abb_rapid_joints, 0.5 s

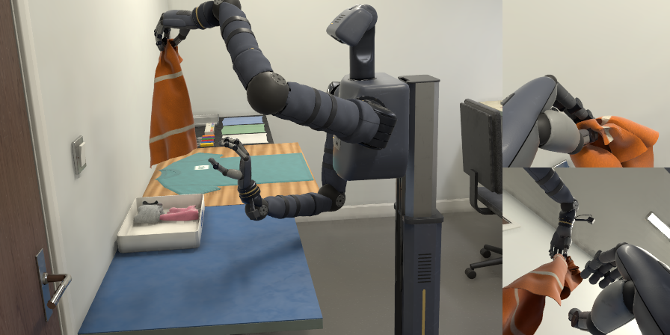R joints 6 -2 -35 95 8 60 -38, 473 17 334, 83 8 55, -56 9 83, 44, tips 15 18 124, 21 76 125, 4 76 125, -13 77 121, -27 79 109. L joints 113 33 -64 93 66 -69 58, 590 46 653, 48 -43 -77, -81 12 -57, 0, tips 13 -36 125, 19 -52 126, 4 -50 126, -12 -47 122, -28 -49 109. Torso joints 732. Base. Camera 372 1731 748, 0 -97 -26, -100 1 -6
T_ROB_R: MoveAbsJ [5.7,-1.7,-35.4,94.8,8.2,60.0,-37.9], vmax, fine, tool0;
T_ROB_R: g_MoveTo 43.7;
T_ROB_R: Set_thumb [15.2,17.7,124.0];
T_ROB_R: Set_index [20.9,76.3,125.3];
T_ROB_R: Set_middle [3.8,76.4,125.4];
T_ROB_R: Set_ring [-12.7,77.1,121.2];
T_ROB_R: Set_little [-27.3,78.7,109.1];
T_ROB_L: MoveAbsJ [113.0,32.6,-63.7,93.3,65.7,-68.5,58.3], vmax, fine, tool0;
T_ROB_L: g_MoveTo 0.4;
T_ROB_L: Set_thumb [13.4,-35.6,125.3];
T_ROB_L: Set_index [19.5,-51.7,125.9];
T_ROB_L: Set_middle [4.2,-50.4,125.6];
T_ROB_L: Set_ring [-12.5,-47.2,122.0];
T_ROB_L: Set_little [-28.0,-49.0,109.5];
Set_torso [732.0];
Set_base [0.0,0.0,0.0];

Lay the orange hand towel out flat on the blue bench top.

T_ROB_R: MoveAbsJ [17.7,-4.0,-39.7,84.8,16.5,64.3,-49.8], vmax, fine, tool0;
T_ROB_R: Set_thumb [15.2,17.4,123.8];
T_ROB_R: Set_index [20.9,75.8,125.3];
T_ROB_R: Set_middle [3.8,76.6,125.4];
T_ROB_R: Set_ring [-12.7,76.6,121.2];
T_ROB_R: Set_little [-27.2,78.6,109.1];
T_ROB_L: MoveAbsJ [113.0,32.6,-63.7,93.2,65.7,-68.5,58.3], vmax, fine, tool0;
T_ROB_L: g_MoveTo 0.0;
T_ROB_L: Set_thumb [16.7,-57.8,116.8];
T_ROB_L: Set_index [19.8,-37.5,120.0];
T_ROB_L: Set_middle [4.6,-45.3,123.2];
T_ROB_L: Set_ring [-12.4,-47.7,121.9];
T_ROB_L: Set_little [-27.8,-49.6,109.4];
